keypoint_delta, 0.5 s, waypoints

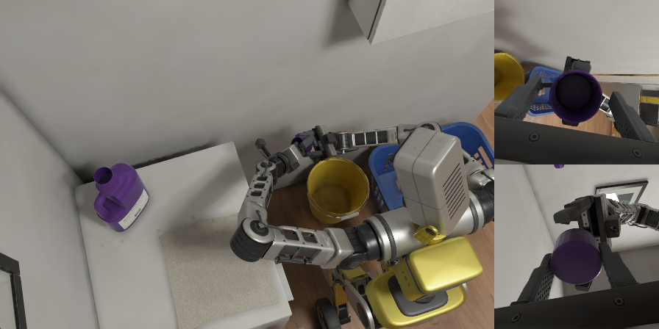R 157 1401 679, -72 -60 -36, 33 16 -93, 56. L 146 1393 673, 54 49 68, 62 -78 8, 88. Camera 1475, -2 92 40, 100 2 0

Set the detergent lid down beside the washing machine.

R500500500503501491497498509 L500501501496503500502496501
